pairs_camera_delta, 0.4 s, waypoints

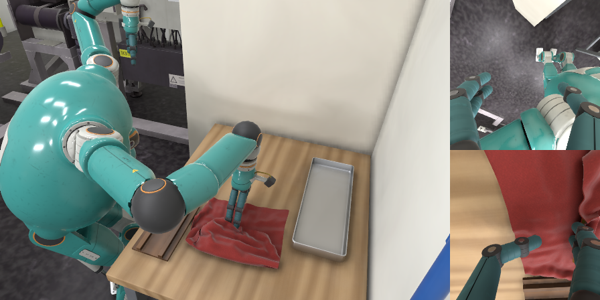R 48 154 937, -1 80 60, -37 56 -75, 48, tips 0 14 128, 12 80 144, -12 79 144. L -349 -359 1271, -10 81 57, 25 58 -78, 106, tips 0 62 145, 12 -61 146, -12 -61 146. Base. Camera 1583, 1 -80 -60

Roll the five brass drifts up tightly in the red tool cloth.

R: position x=+4 y=-14 z=+1 grip=+23 thumb thumb_x=+0 thumb_y=-43 thumb_z=+17 index index_x=+0 index_y=-21 index_z=+2 middle middle_x=+0 middle_y=-20 middle_z=+2 | L: position x=+0 y=+0 z=+0 grip=+1 thumb thumb_x=+0 thumb_y=+1 thumb_z=+0 index index_x=+0 index_y=+1 index_z=+0 middle middle_x=+0 middle_y=+0 middle_z=+0 | base forward=+0 left=+0 turn_left=+0.0
